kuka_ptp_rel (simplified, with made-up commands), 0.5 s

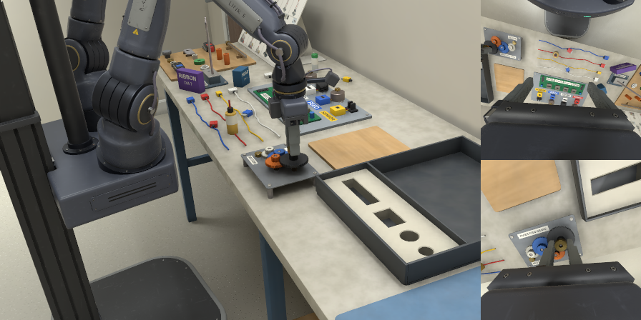R joints -32 31 -77 113 20 48 149, 351 -393 90, 0 0 -100, -35 -94 0, 24. L joints -47 29 2 70 -14 96 50, 374 -47 347, 0 0 -100, 0 100 0, 110. Torso joints 449. Camera -180 -1271 616, 37 80 -47, 88 -46 -10

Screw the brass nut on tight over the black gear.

R: PTP_REL {A1 -2.08, A2 9.34, A3 -8.89, A4 0.12, A5 13.69, A6 4.67, A7 11.54}
R: GRIP(38.9)
L: PTP_REL {A1 -0.03, A2 -0.04, A3 0.01, A4 0.08, A5 -0.01, A6 -0.05, A7 0.04}
